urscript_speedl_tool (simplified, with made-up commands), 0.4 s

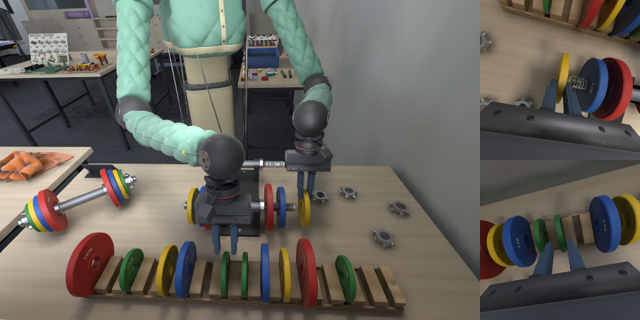R -46 442 277, -1 94 -34, -100 0 5, 25. L 165 448 440, -2 94 -34, -100 0 5, 13. Base. Camera 1365, -2 59 80, 100 3 0

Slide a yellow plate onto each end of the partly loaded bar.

right: speedl(in_tool([-0.002, 0.001, -0.005, 0.00, 0.00, 0.00]), a=5)
right: rq_move(197)
left: speedl(in_tool([-0.003, 0.007, 0.002, 0.00, 0.00, 0.00]), a=5)
left: rq_move(255)
set_base([0.000, 0.000, 0.000])
